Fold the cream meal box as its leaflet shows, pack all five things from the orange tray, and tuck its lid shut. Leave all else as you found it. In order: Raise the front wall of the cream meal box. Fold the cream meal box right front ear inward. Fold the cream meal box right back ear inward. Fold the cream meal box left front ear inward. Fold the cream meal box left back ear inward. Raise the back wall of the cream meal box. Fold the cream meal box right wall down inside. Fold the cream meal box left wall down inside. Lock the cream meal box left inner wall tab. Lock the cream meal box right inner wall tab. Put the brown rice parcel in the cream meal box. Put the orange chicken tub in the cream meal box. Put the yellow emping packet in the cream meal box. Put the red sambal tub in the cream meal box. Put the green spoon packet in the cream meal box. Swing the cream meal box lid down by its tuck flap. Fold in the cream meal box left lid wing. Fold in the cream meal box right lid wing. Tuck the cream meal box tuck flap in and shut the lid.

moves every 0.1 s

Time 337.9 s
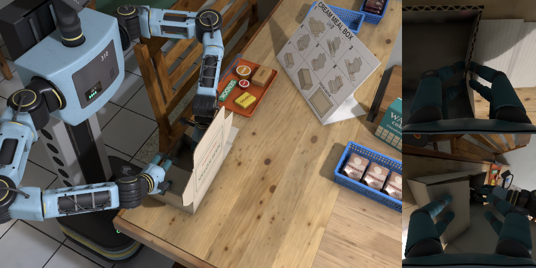C549 R475750435535560572526420554057t519465630i519538631m481538631r481465631e382702379 L503772471501600500545500589000t518502627i519488627m481492626r481506625e506698546

R503510506495500502500
R494492489505500498500t500496501
R485477472514500493500r500497500
R476474453520500490500t500494500r500496500
R470480439523500489500
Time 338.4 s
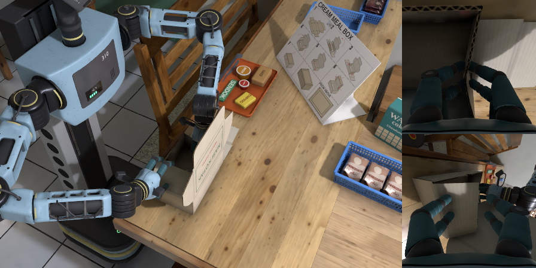C549 R471745427538550578522413545061t519461631i519538631m481538631r481463631e377702379 L503772471501600500545500589000t518501627i519488627m481492626r481506625e506698546

R467495432521500489500t500499500
R466509431517500491500t500501500
R468527436t500502500e495505501
R472541445
R481550464501500499500
